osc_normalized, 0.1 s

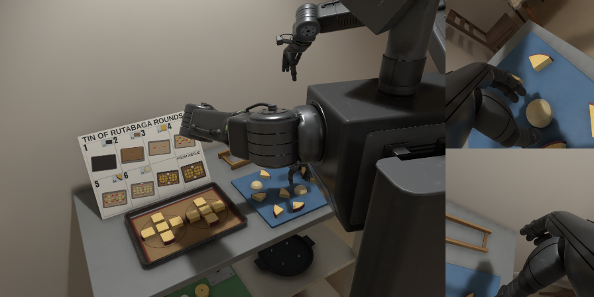R 568 21 430, 0 0 -100, 100 0 0, 81, tips 13 -10 103, 18 89 104, 3 90 105, -11 90 102, -24 88 86. L 458 7 77, 0 1 -100, -31 95 1, 45, tips 13 -10 105, 20 -68 105, 5 -68 106, -8 -34 55, -18 -33 50. Base. Camera -439 359 781, 85 -9 -51, -14 -99 -6

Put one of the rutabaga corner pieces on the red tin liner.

[0.000, 0.000, 0.000, 0.000, 0.000, 0.000, -1.00, 0.000, 0.000, 0.000, 0.000, 0.000, 0.000, 0.000, 0.000, 0.000, 0.000, 0.000, 0.000, 0.000, 0.000, 0.000, -0.010, -0.142, -0.013, -0.001, 0.000, 0.007, -0.11, 0.000, 0.000, 0.000, 0.000, 0.000, 0.000, 0.000, 0.000, 0.000, 0.000, 0.000, 0.000, 0.000, 0.000, 0.000, 0.000, 0.000, 0.000]
